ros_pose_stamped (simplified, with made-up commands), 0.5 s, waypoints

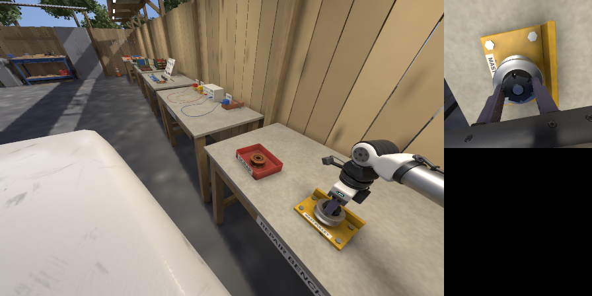R 698 -10 89, 0 0 -100, 98 -22 0, 44. Base. Camera 233 60 537, 58 56 -59, 69 -72 0
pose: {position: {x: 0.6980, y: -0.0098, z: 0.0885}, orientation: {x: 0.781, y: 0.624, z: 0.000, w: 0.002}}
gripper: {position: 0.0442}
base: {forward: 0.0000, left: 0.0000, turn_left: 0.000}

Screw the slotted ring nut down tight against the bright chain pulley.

pose: {position: {x: 0.6978, y: -0.0093, z: 0.0885}, orientation: {x: 0.724, y: 0.690, z: -0.003, w: 0.002}}
gripper: {position: 0.0562}
base: {forward: -0.0002, left: 0.0001, turn_left: 0.000}
